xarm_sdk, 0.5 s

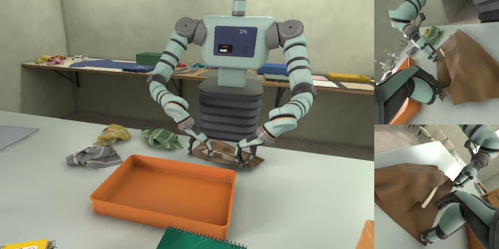R 450 -70 14, 0 1 -100, 23 97 1, 64, tips 13 1 104, 18 77 105, 3 77 105. L 501 103 36, 0 1 -100, 0 100 1, 0, tips 12 -38 102, 17 -47 105, 2 -45 104. Base. Camera 1283 77 470, -90 -22 -37, -25 97 3
right.set_servo_cartesian([449.9, -69.6, 13.9, 179.4, 0.0, 166.4])
right.set_gripper_position(671)
right.move_thumb(12.5, 1.0, 104.3)
right.move_index(17.7, 77.2, 105.1)
right.move_middle(3.2, 77.3, 105.1)
left.set_servo_cartesian([501.2, 103.3, 36.1, 179.7, 0.3, 179.7])
left.set_gripper_position(0)
left.move_thumb(11.8, -38.2, 101.8)
left.move_index(17.3, -46.6, 104.9)
left.move_middle(2.4, -44.6, 103.7)
base.move(0.0, 0.0, 0.0)

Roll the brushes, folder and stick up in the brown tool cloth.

right.set_servo_cartesian([449.8, -69.4, 9.6, 179.4, 0.0, 166.4])
right.set_gripper_position(673)
right.move_thumb(12.6, 0.8, 104.2)
right.move_index(17.6, 77.1, 105.0)
right.move_middle(3.2, 77.5, 105.2)
left.set_servo_cartesian([501.3, 103.5, 36.0, 179.7, 0.3, 179.7])
left.move_thumb(17.0, -62.3, 87.7)
left.move_index(16.5, -26.2, 94.5)
left.move_middle(3.7, -37.0, 99.6)
base.move(0.1, 0.1, 0.0)
